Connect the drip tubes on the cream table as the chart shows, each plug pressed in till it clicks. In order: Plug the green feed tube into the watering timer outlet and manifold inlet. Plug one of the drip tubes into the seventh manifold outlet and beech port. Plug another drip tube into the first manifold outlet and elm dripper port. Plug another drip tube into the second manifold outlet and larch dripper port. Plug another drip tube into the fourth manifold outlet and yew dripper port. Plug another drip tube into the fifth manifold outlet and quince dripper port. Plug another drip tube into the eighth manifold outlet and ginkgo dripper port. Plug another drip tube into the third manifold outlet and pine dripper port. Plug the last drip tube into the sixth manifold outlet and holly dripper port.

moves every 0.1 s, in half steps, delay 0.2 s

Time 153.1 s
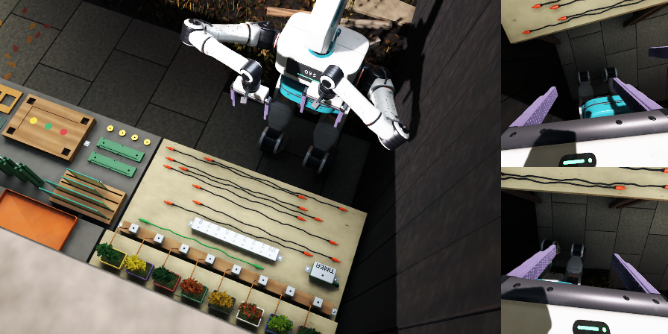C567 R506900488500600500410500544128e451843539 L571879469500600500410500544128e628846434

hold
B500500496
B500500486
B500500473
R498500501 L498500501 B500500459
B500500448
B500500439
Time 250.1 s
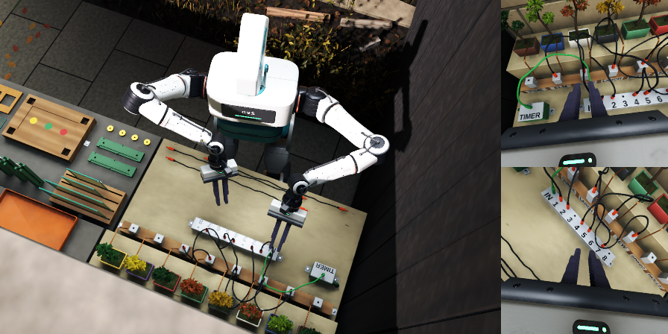C567 R478910396504588452406487468019e412822453 L528906351474571435407500537019e614854424

R457484551523488516500 L521474551514520474500
R460488544520488515500 L522480546514522471500
R461490542520488515500 L520482544513522469500
R461490542519490514500e490496517 L520486544513522469500
R461488542519490514500 L519490545514522471500
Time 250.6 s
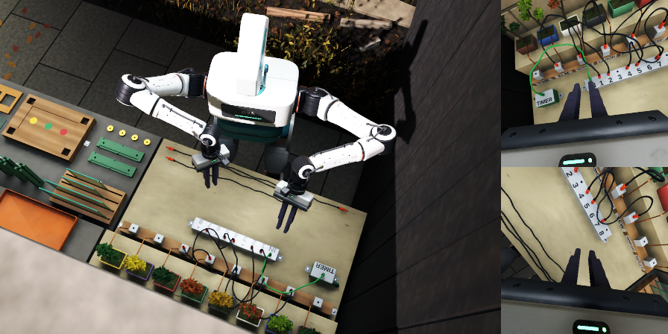C567 R468905410495595470413481454019e405821461 L534899364479580444414512550019e618847430

R459490543517490515500 L520496547514522471500
R461490542517490515500 L523500547513522469500
R462490540519490514500 L523506547513522469500e486478500
R462492540519490514500 L522508546514522471500
R461496542517490515500 L520512544514522471500
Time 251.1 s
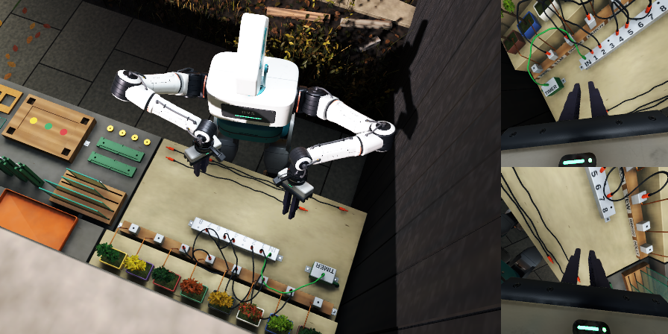C567 R456902423484598487422479441019e402820465 L540897379494591458435528570019e616842431

R461500542517488515500 L521514541514522471500
R462506540517488515500e498498504 L521522541513522469500
R464514539519490514500e502498499 L517528539513522469500
R466524535519490514500 L516534535514522471500
R469532533517490515500 L515538529514522471500
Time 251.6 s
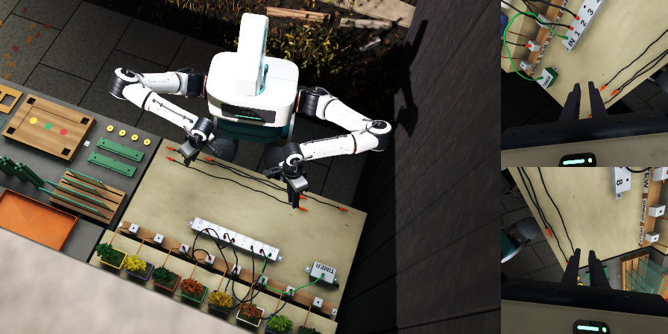C567 R446902434472596500432480429019e399821467 L546901390512594469460533586019e612838429

R470536530517490515500 L511542524512522472500
R473540528517488515500 L509544520512522472500
R475542527517488515500 L508544519511522470500
R476544526519490514500 L509546516513522469500e446502471
R477544523518490512500 L507548514512522472500e448506473
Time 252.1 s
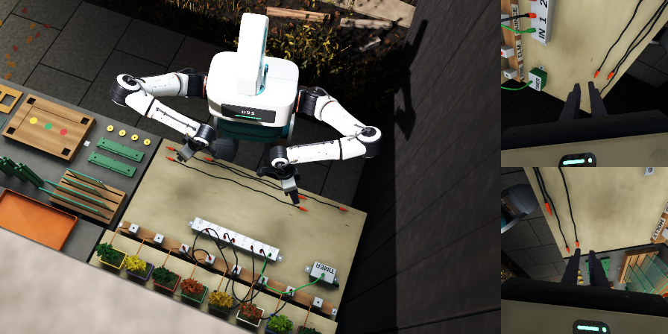C567 R437911442459590512442485420019e400824462 L549912398532592476488529595019e603838423

R479544522516490513500 L506548513512522472500e446512471
R480546521516488513500 L506548513512522472500
R482548520516488513500 L504548509512522472500
R484550516516490513500e535528452 L503548508512522472500
R487550513516490513500e538532450 L503548508512522472500
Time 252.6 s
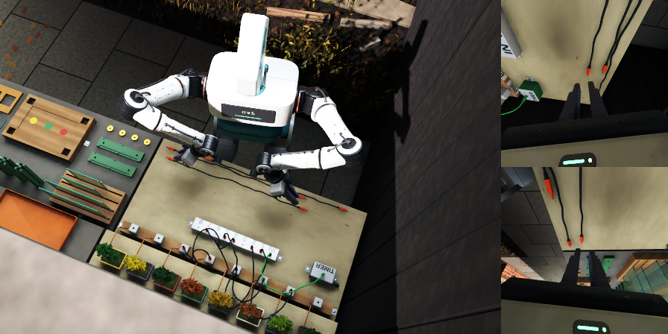C567 R431924449446581522453492412019e406829452 L551925401552583478515517597019e588840415

R491552511515490511500e537540451 L502550506512520475500
R493552507513492508500e534542457 L499550503510516479500
R495544503508496504500 L499540503505510487500
R497530502504498502500 L501528502502506496500
R499516503 L501514502
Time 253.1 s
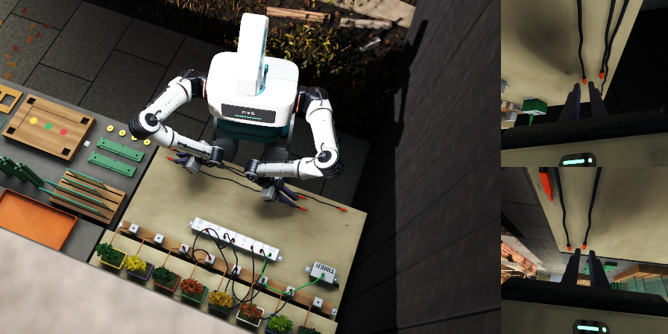C567 R428938452435571528461500408019e416839438 L552938403566571476534500594019e571850408

hold
L500500500500500500500
hold
R497500499 L502500499
R486502505e477512506 L513502494
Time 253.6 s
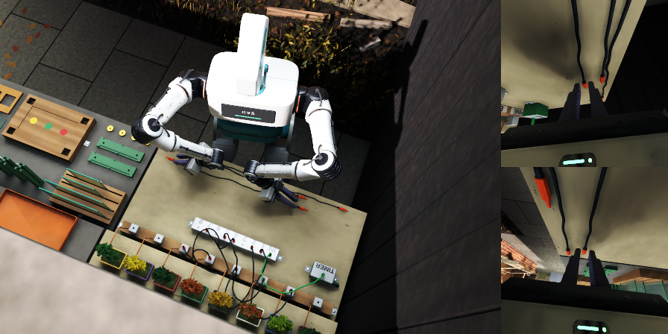C567 R428941452435570528461501408019e417842436 L552941403566571475536499593019e569852408

R475504510e459522511 L527504489500498500500
R472514512500502500500e459526511 L531514489
R473522511e467530508 L528522491
R486522507e477532501 L517522493
R494518502e484528499 L506516498
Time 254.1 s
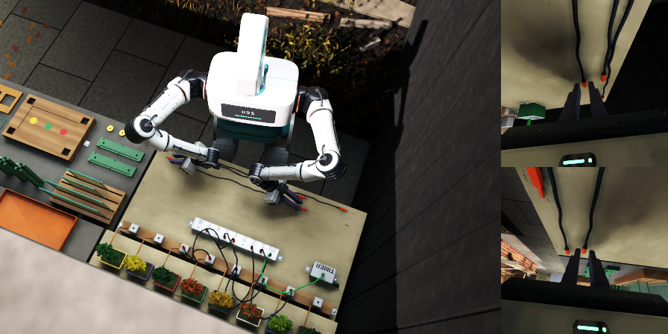C567 R423943454435570529460501408019e410846438 L557943401566571476535499594019e573852408

L500510500
hold
hold
R500500500500500500481 L500502500500500500481
hold
hold
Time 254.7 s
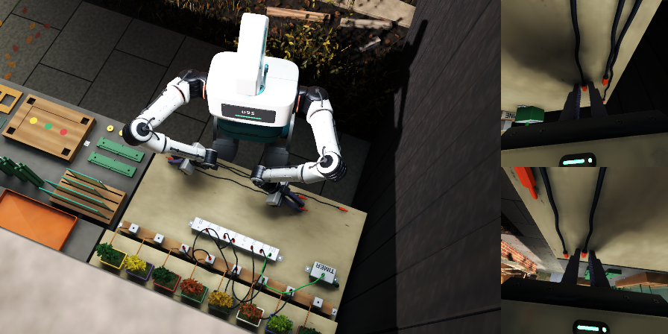C567 R422946455435570529460500408019e407852438 L559946400566571475535499594019e574854407

hold
hold
hold
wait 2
R503488498497502499500 L497486502499498503500
R508474494495504496500 L488466503500496507500
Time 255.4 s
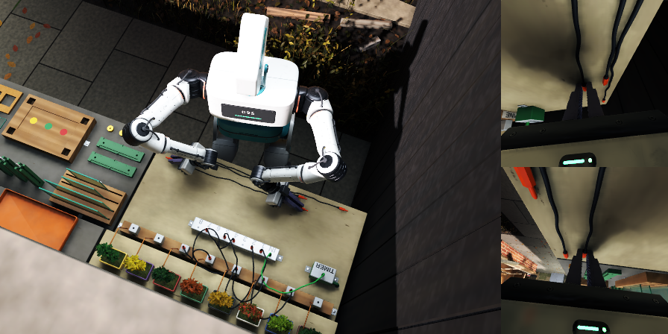C567 R422946455435570529460500408011e407852438 L559946400566570475535500594011e574855407

R511456488486508490500 L472440502499492516500
R511444480478514486500 L461424500497488524500
R511438473475518485500 L453420498496486529500e534448525
R507440464475518485500 L446424496494484531500
R504446456474518484500 L439430489494484531500
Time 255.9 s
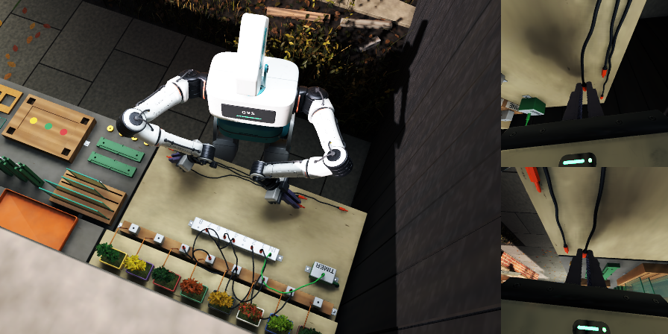C567 R423939452440576526456495410011e401844445 L554937401561576477531504595011e580847410

R501452451473518482500 L433434487497484531500
R499458445473518485500 L429438485497484531500
R497462442473518485500 L428442484494484531500
R496466437472518483500e476498546 L424446481494484531500e494480509
R493468437472518483500 L422448481495484532500e490482507
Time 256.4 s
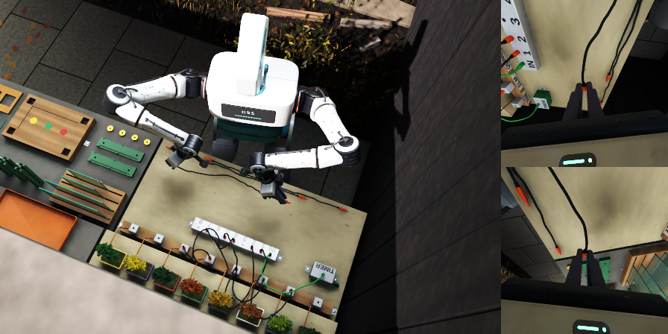C567 R425924441457589514439483422011e389838463 L538917398539590481514515598011e585838415

R492472435474518484500 L419452480495484532500e486486505
R493476432474518484500 L416458480495484532500
R493478432472518483500 L415462478494486533500
R493480432472518483500 L412466478493486532500
R493482430472518483500 L410470479494484531500
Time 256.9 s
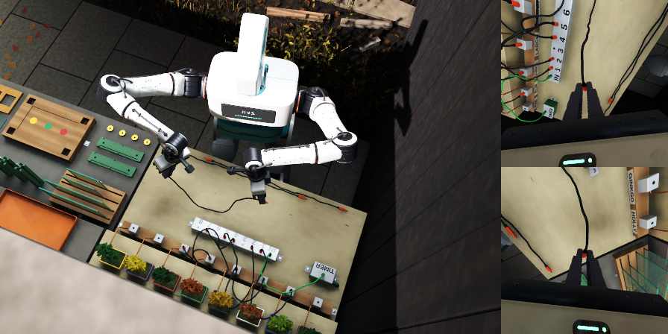C567 R423914422475597495422477441011e383839473 L514901393512597481491520598011e581834416

R492486428472516483500 L408476476495484532500e473498496
R492488428472516483500 L408482476494484533500e475502495
R493490430472518483500 L407488477494486533500e474508494
R493492430472518483500 L405500478494486533500e470512491
R492494428472518483500 L407510477494484533500e470516491
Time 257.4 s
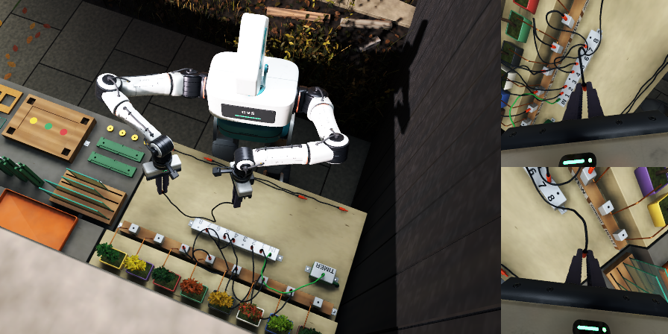C567 R421910403488595473410477462011e379843477 L490894386487596476470520593011e573834415

R492496428472518483500e495514503 L409526477495484532500e472524488
R494500427472518483500e494512502 L415542478495484532500
R494506427472518483500e495516496 L429560481494484533500
R494512427472518483500e496520491 L445576487494484533500
R494522431472518483500e495526489 L463590492494486533500
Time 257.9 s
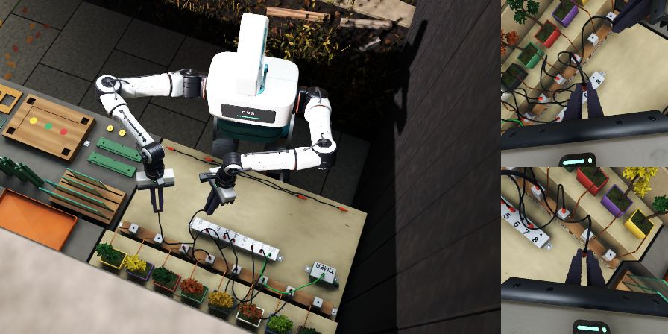C567 R419909383496587451402486483011e378847477 L465898380464587468452512587011e564839412

R495534440472516483500e497528488 L478596496494486531500
R498544458479512487500 L488590501497490524500
R499548477487508492500 L495576503497494514500
R500538490 L501554502499498506500
R502524499 L501534502
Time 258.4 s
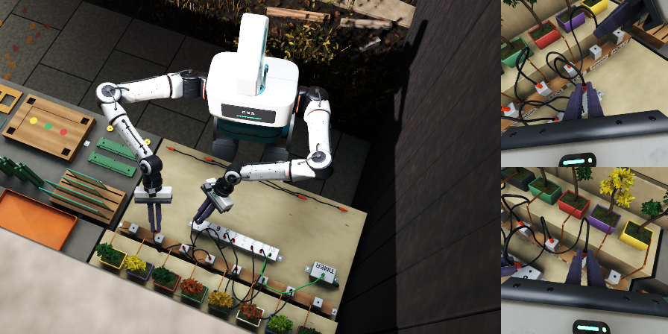C567 R418916366499573432400498500011e377853473 L455921378446573457439501579011e564853407

R501510502 L502516499
hold
hold
hold
R500508500 L500504500
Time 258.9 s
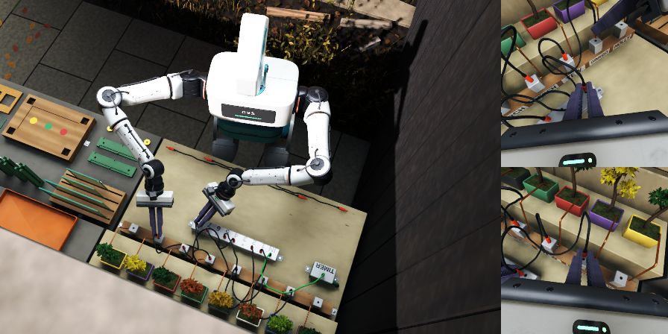C567 R418922365499571430400500502011e377856472 L455930378445571457438500578011e564859406

R498514501 L500510500
R498516501 L500514500
R500514500 L500514500
R500512500 L501512502
R500510500 L503510501
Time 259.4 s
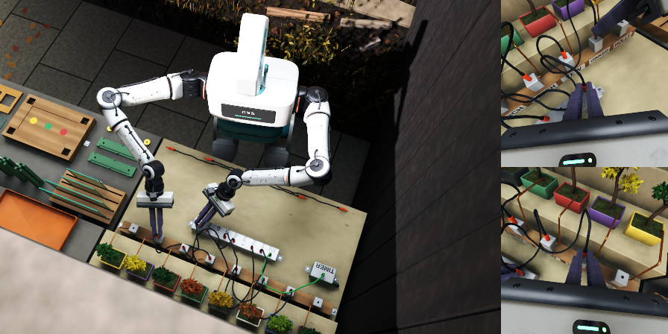C567 R418924365499572430400500502011e377857472 L455932378445571457438500579011e564861406

R500510500500500500500
L500508500
L500506500
hold
R500508500 L500506500
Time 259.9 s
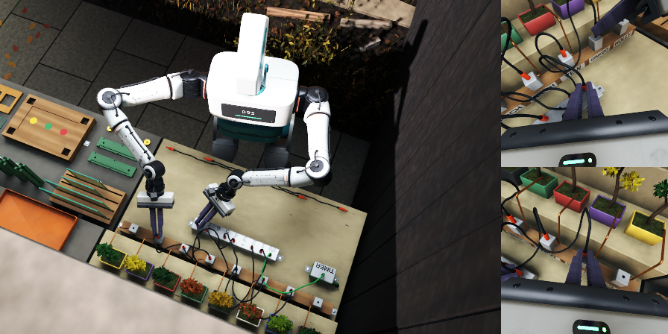C567 R418925365498571429400500502011e377858472 L455933378444571456438500579011e564862406

R501516502 L501514502
R499524503 L501522502
R501528502 L501528502
R501532502 L501530502
R501536502 L501534502
R499536503 L501536502505500497500
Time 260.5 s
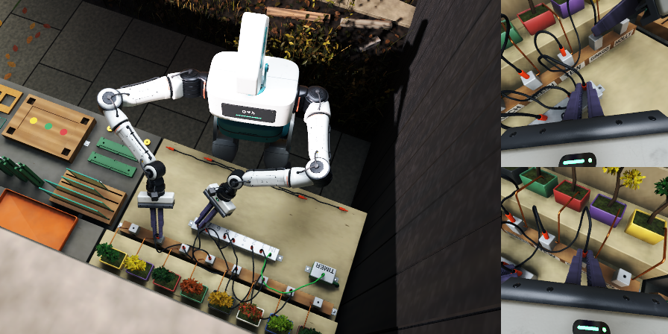C567 R418927365498569428400499502011e376859472 L455934378444569455438501578011e564864405

R500530507 L505528504
R500528507 L506526505
R500520507e504492495 L505518504e494490502
R501512504e504488495 L504510502
R499504503e504490495 L502502503
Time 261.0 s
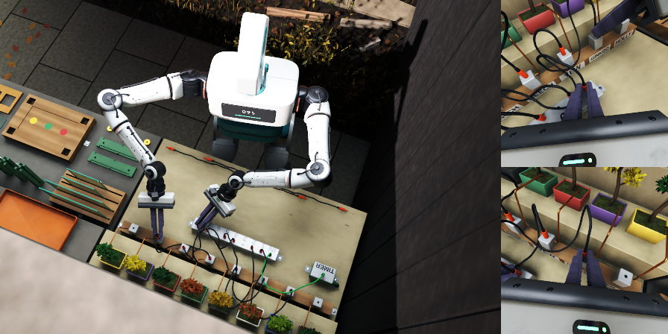C567 R418928365498569427400499502010e376860472 L455936378443568455438500579011e565866405

R501498502 L501496502
hold
L501494502
hold
hold
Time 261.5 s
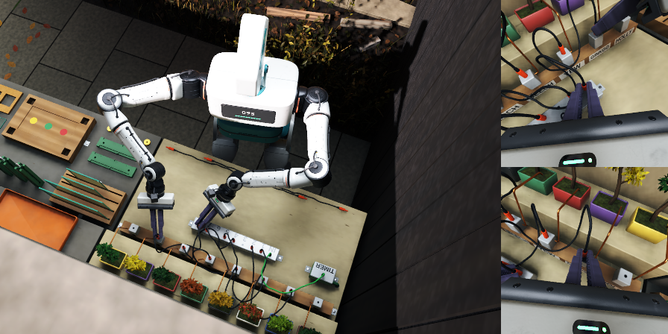C567 R418928365498571430400500502011e377858471 L455935378445571456438500578011e564863405

R501498502500500500510 L501494502500500500510
R501498502500500500509 L501494502500500500508
hold
hold
hold
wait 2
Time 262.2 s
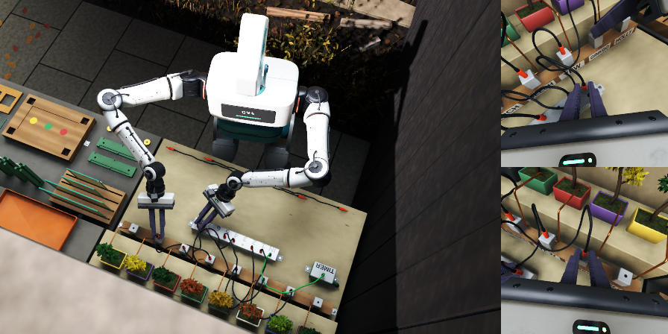C567 R418928365498571430400500502021e377858471 L455935378445571457438500578018e564863406

hold
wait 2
R499488513 L510488508
R500472529 L521474517
R504450548 L536450531501502497500
R506436562 L548436545502504492500
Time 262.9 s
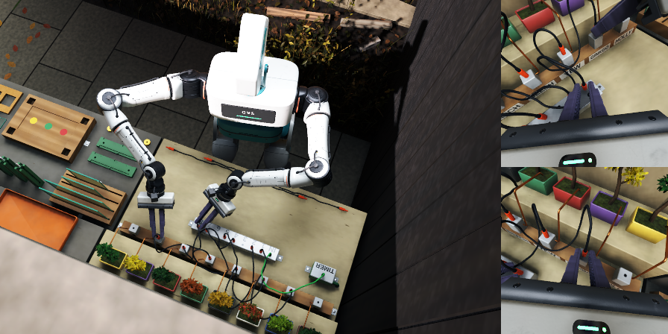C567 R418927366498571430400500502020e376858472 L456934379445571457438500578019e565862406

R509432566 L548432552502510482500
R512434564503498501500 L543436553504514471500
R515440560508494504500e497484534 L545444552506516467500e503420529
R518444558516490509500 L549450551506516467500
R518450558522486514500 L555460542506516467500
